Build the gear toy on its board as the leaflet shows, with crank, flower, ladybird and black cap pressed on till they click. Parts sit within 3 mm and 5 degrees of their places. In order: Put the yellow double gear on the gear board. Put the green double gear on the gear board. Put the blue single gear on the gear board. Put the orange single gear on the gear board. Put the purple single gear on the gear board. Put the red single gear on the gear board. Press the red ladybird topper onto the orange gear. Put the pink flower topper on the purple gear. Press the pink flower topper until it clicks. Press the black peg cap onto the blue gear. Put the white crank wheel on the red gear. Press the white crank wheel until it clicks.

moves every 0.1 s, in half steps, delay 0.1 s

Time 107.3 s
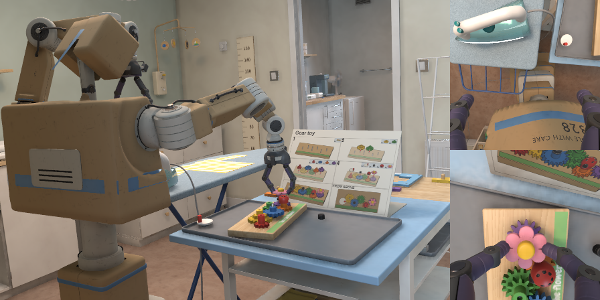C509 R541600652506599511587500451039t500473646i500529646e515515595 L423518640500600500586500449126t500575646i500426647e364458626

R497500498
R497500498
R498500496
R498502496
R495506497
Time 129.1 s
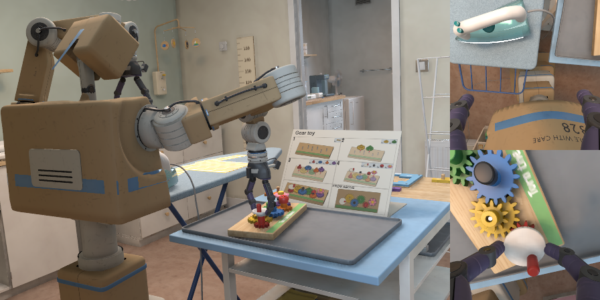C509 R520600599500600500556500417048t500467646i500531646e536508553 L423518640500600500586500449126t500575646i500426647e364458626

R498494499
R496494500
R495494502
hold
hold
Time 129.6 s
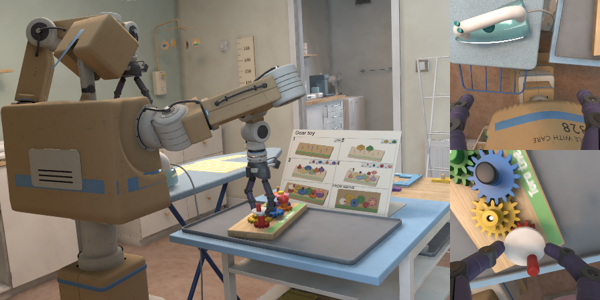C509 R519600599500600500556500417048t500467646i500531646e535508554 L423518640500600500586500449126t500575646i500426647e364458626

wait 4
R496498500
R497500501
R497502501
hold
R497500498
R497504498
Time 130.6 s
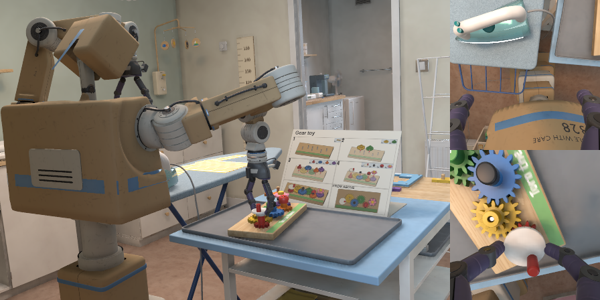C509 R519600600500600500556500417048t500467646i500531646e535508554 L423518640500600500586500449126t500575646i500426647e364458626

R498508499
R498496499
hold
hold
hold
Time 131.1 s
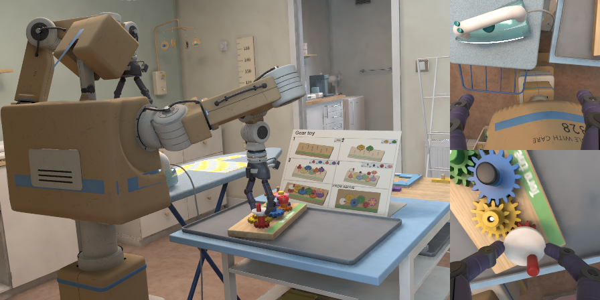C509 R519600600500600500556500417047t500467646i500531646e535508554 L423518640500600500586500449126t500575646i500426647e364458626

hold
hold
R497494498
R497492498
R497492498
